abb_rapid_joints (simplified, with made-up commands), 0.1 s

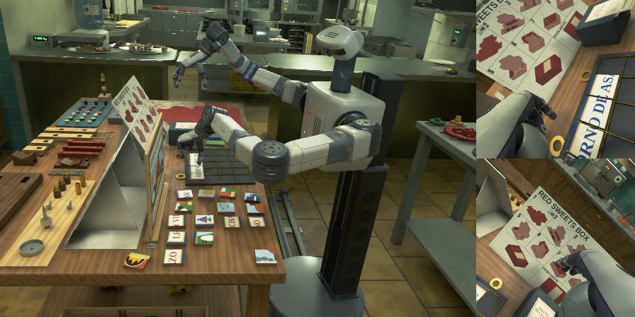R joints 98 62 -59 104 -102 97 -142, 535 -324 283, 0 0 -100, 100 0 0, 96, tips 15 -12 123, 21 106 124, 4 106 125, -13 107 122, -28 104 102. L joints 86 18 -84 94 64 -62 37, 565 -83 69, 2 -3 -100, -72 70 -4, 41, tips 15 -9 124, 15 -85 126, 6 -44 74, -10 -40 66, -21 -39 60. Torso joints 606. Base. Camera 718 1161 667, -24 -87 -43, -97 23 6
T_ROB_R: MoveAbsJ [97.8,62.2,-59.4,104.1,-101.8,97.2,-142.4], v10, fine, tool0;
T_ROB_R: g_MoveTo 96.0;
T_ROB_R: Set_thumb [14.9,-12.0,123.1];
T_ROB_R: Set_index [21.1,105.6,124.2];
T_ROB_R: Set_middle [3.9,106.3,125.3];
T_ROB_R: Set_ring [-12.5,106.7,121.6];
T_ROB_R: Set_little [-28.1,104.4,102.2];
T_ROB_L: MoveAbsJ [85.7,17.8,-84.1,94.2,64.2,-62.0,36.5], v10, fine, tool0;
T_ROB_L: g_MoveTo 40.6;
T_ROB_L: Set_thumb [15.0,-8.8,124.3];
T_ROB_L: Set_index [14.9,-85.1,125.6];
T_ROB_L: Set_middle [6.4,-43.7,74.3];
T_ROB_L: Set_ring [-9.7,-40.1,65.7];
T_ROB_L: Set_little [-21.4,-38.9,59.9];
Set_torso [606.4];
Set_base [0.0,0.0,0.0];

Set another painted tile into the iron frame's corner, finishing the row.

T_ROB_R: MoveAbsJ [97.7,62.2,-59.4,104.1,-101.8,97.2,-142.5], v10, fine, tool0;
T_ROB_L: MoveAbsJ [84.0,24.9,-81.2,90.6,80.7,-58.2,6.6], v400, fine, tool0;
T_ROB_L: g_MoveTo 40.7;
T_ROB_L: Set_thumb [15.0,-8.9,124.3];
T_ROB_L: Set_index [14.8,-85.5,125.1];
T_ROB_L: Set_middle [6.4,-43.7,73.9];
T_ROB_L: Set_ring [-9.7,-40.2,65.6];
T_ROB_L: Set_little [-21.4,-38.8,59.7];
Set_base [0.0,0.2,0.0];
